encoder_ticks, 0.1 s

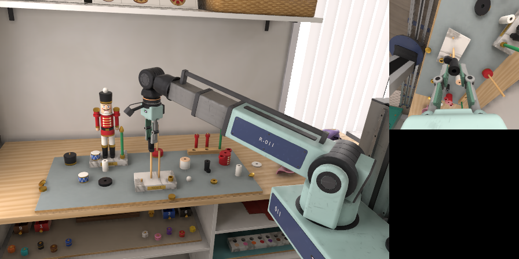R joints 49 100 100 89 0 -100 103, 473 -480 215, 1 -1 -100, 47 -88 1, 24. Torso joints 598. Base. Camera 585 594 705, -23 -89 -38, -97 23 6
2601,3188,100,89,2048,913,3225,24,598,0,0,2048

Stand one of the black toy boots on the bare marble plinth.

2601,3173,98,87,2048,929,3225,0,598,0,0,2048
